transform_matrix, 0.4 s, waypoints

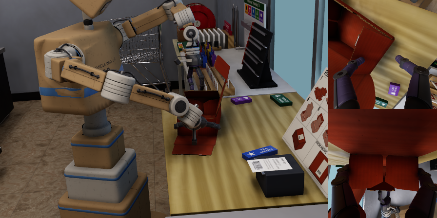R 477 -75 34, -8 84 -54, -100 -10 0, 126, tips 0 -79 142, 0 86 138. L 427 147 124, 8 -17 -98, -62 77 -18, 73, tips 0 40 146, 0 -50 144. Base. Camera 807 -1561 669, -28 90 -34, 96 27 -7
right matrix: 0.056 -0.995 -0.078 0.477 -0.538 -0.095 0.837 -0.075 -0.841 -0.005 -0.541 0.034; gripper: 0.126; thumb: 0.000 -0.079 0.142; index: 0.000 0.086 0.138
left matrix: -0.783 -0.617 0.081 0.427 -0.621 0.766 -0.169 0.147 0.042 -0.182 -0.982 0.124; gripper: 0.073; thumb: 0.000 0.040 0.146; index: 0.000 -0.050 0.144
base: 0.000 0.000 0.000

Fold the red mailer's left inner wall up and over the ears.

right matrix: 0.054 -0.995 -0.078 0.476 -0.541 -0.095 0.835 -0.076 -0.839 -0.002 -0.544 0.031; thumb: 0.000 -0.047 0.150; index: 0.000 0.034 0.149
left matrix: -0.952 -0.176 0.249 0.450 -0.181 0.983 0.001 0.133 -0.245 -0.044 -0.968 0.105; gripper: 0.065; index: 0.000 -0.042 0.147
